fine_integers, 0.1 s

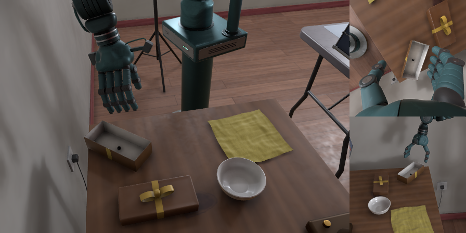R 559 501 180, -13 30 -95, 66 73 14, 103, tips 0 -62 145, 35 60 147, 12 60 147, -12 60 147, -35 60 147. Camera 741 1080 638, -36 -65 -67, -87 49 -1
55927,50066,17987,-10113,-27099,-3508,10325,0,-6163,14468,3455,5982,14674,1151,5982,14674,-1151,5982,14674,-3455,5982,14674

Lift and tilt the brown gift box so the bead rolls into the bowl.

60208,50597,14109,-11919,-25741,-4216,10351,0,-6197,14444,3455,5930,14634,1151,5930,14634,-1151,5930,14634,-3454,5930,14634
